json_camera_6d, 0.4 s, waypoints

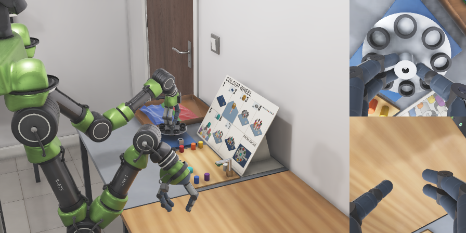R 12 267 1454, 10 90 43, -94 -5 33, 40, tips 0 -29 145, 12 27 146, -12 28 147. L -9 28 2168, 2 92 38, 49 -34 80, 19, tips 0 17 145, 12 -19 146, -12 -17 147. Base. Camera 972, -2 -92 -40
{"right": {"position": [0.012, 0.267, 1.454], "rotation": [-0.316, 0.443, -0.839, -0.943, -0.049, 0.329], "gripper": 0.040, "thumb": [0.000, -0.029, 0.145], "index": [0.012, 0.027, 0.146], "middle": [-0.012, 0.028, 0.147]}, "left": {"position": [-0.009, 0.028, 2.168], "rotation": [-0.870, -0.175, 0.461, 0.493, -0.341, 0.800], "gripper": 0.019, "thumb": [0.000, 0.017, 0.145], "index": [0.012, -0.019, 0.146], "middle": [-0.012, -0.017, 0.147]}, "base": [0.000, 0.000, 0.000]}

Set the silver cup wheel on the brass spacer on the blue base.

{"right": {"position": [0.013, 0.267, 1.453], "rotation": [-0.304, 0.448, -0.841, -0.946, -0.040, 0.321], "gripper": 0.039, "thumb": [0.000, -0.029, 0.145], "index": [0.012, 0.027, 0.146], "middle": [-0.012, 0.027, 0.147]}, "left": {"position": [-0.008, 0.038, 2.172], "rotation": [-0.870, -0.176, 0.461, 0.493, -0.342, 0.800], "gripper": 0.004, "thumb": [0.000, 0.008, 0.142], "index": [0.012, -0.012, 0.144], "middle": [-0.012, -0.011, 0.145]}, "base": [0.000, 0.000, 0.000]}
